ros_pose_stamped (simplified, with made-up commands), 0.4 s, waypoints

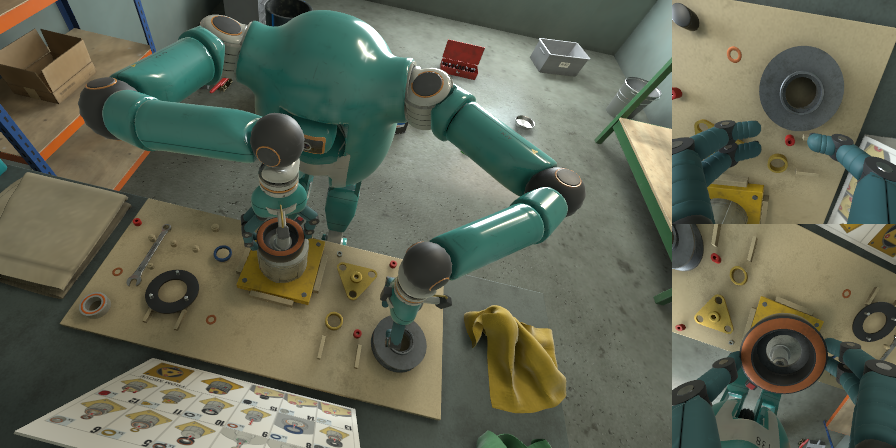R 432 17 211, 0 0 -100, 44 -90 0, 85, tips 0 -52 146, 12 50 146, -12 50 147. L 488 268 93, 0 0 -100, 99 11 0, 45, tips 0 32 130, 12 -30 130, -12 -30 130. Base. Camera 774 139 766, -59 -4 -81, -23 97 12
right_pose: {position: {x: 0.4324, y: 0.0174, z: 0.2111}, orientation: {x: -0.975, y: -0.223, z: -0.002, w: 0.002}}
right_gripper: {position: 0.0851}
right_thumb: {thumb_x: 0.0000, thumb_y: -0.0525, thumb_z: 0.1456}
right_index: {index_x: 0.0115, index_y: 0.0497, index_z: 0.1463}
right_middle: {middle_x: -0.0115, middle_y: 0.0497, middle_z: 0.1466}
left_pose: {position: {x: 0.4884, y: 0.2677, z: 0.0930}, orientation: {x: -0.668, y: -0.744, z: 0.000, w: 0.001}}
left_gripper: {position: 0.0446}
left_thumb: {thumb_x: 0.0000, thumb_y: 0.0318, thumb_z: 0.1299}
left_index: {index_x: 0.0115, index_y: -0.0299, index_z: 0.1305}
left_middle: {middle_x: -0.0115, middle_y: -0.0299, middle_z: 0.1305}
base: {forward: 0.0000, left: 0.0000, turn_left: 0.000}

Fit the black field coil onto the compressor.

right_pose: {position: {x: 0.3984, y: 0.0099, z: 0.2124}, orientation: {x: -0.933, y: -0.359, z: 0.000, w: 0.003}}
right_gripper: {position: 0.0703}
right_thumb: {thumb_x: 0.0000, thumb_y: -0.0349, thumb_z: 0.1451}
right_index: {index_x: 0.0115, index_y: 0.0345, index_z: 0.1456}
right_middle: {middle_x: -0.0115, middle_y: 0.0356, middle_z: 0.1460}
left_pose: {position: {x: 0.4882, y: 0.2677, z: 0.0932}, orientation: {x: -0.668, y: -0.744, z: -0.001, w: 0.001}}
left_gripper: {position: 0.0448}
left_thumb: {thumb_x: 0.0000, thumb_y: 0.0319, thumb_z: 0.1299}
left_index: {index_x: 0.0115, index_y: -0.0302, index_z: 0.1306}
left_middle: {middle_x: -0.0115, middle_y: -0.0302, middle_z: 0.1305}
base: {forward: -0.0002, left: -0.0001, turn_left: 0.000}
